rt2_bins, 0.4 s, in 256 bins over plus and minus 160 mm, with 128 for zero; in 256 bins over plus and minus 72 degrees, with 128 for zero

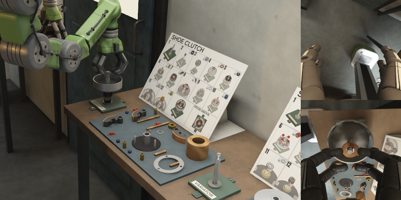R 501 27 137, -1 -7 -100, 100 0 -1, 27, tips 19 -22 131, 18 21 131, -18 15 128, -18 -14 128. L 442 438 168, 0 0 -100, 34 -94 0, 126, tips 18 74 147, 18 -74 147, -18 -74 147, -18 74 147. Base. Camera -272 -1279 762, 54 73 -43, 82 -57 5

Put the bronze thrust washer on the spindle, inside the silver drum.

0 128 128 108 128 128 128 231 128 128 128 128 128 128 128 128 128 128 128 128 128 128 128 128 128 128 0 128 128 128 128 128 128 128 128 128 128 128 128 128 128 128
